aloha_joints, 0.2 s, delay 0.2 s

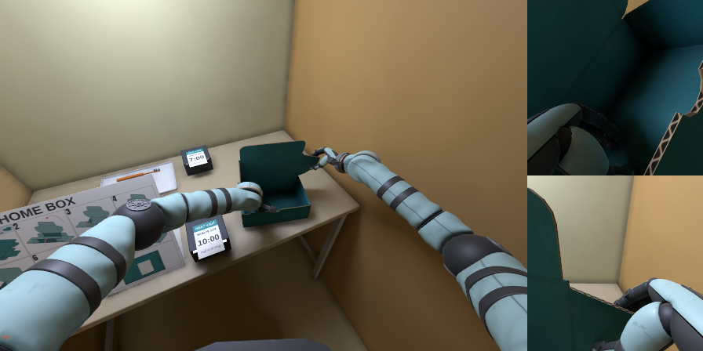R joints 46 41 -35 71 67 -34 52, 666 -201 969, 28 61 -74, 96 -18 21, 30, tips 12 18 105, 17 61 105, 3 61 105. L joints 71 14 -88 53 54 -51 83, 591 0 814, 2 0 -100, -99 16 -2, 25, tips 11 -22 103, 18 -60 105, 3 -60 105. Torso joints 306. Base. Head -2 40. Camera 106 -4 1441, 73 -3 -69, -3 -100 0
[1.246, 0.252, -1.539, 0.922, 0.942, -0.887, 1.457, 0.31, 0.011, -0.022, 0.103, 0.018, -0.060, 0.105, 0.003, -0.060, 0.105, 0.809, 0.721, -0.611, 1.240, 1.171, -0.595, 0.912, 0.37, 0.012, 0.018, 0.105, 0.017, 0.061, 0.105, 0.003, 0.061, 0.105, 0.306, 0.000, 0.000, 0.000, -0.034, 0.695]

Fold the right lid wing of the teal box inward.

[1.224, 0.226, -1.550, 0.873, 0.912, -0.850, 1.455, 0.34, 0.013, -0.020, 0.105, 0.018, -0.060, 0.105, 0.003, -0.059, 0.105, 0.862, 0.657, -0.620, 1.010, 1.514, -0.558, 0.637, 0.37, 0.013, 0.018, 0.105, 0.018, 0.060, 0.105, 0.003, 0.060, 0.105, 0.305, 0.000, 0.000, 0.000, -0.035, 0.696]
